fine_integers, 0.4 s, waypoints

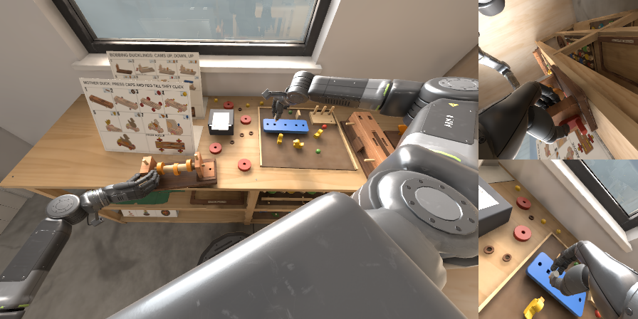R 478 -439 120, -2 -2 -100, 94 -35 -2, 8, tips 15 35 125, 24 57 126, 6 58 126, -10 43 56, -22 42 51. L 468 138 63, 74 -60 -31, 65 75 9, 39, tips 15 -20 125, 21 -73 125, 4 -73 125, -13 -74 122, -28 -76 109. Base. Head -27 55. Camera 64 -34 603, 49 -26 -83, -46 -89 1
47837,-43919,12013,-25809,-17882,463,787,1536,3477,12458,2376,5737,12581,630,5791,12562,-1012,4331,5556,-2203,4187,5077,46810,13772,6265,7256,17586,-4025,3870,1528,-1957,12466,2108,-7316,12538,365,-7338,12520,-1251,-7403,12175,-2775,-7607,10904,0,0,0,-4752,9678

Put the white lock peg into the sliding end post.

47653,-28432,11699,-25163,-18530,578,0,1706,4648,12121,2237,5107,12372,605,5211,12328,-1023,4360,5534,-2166,4186,5078,46734,13689,6250,7347,17545,-4025,2372,1702,-4551,11766,2078,-5379,12040,362,-7340,12521,-1246,-7432,12190,-2734,-7645,10901,0,-13,-5,-4762,9672
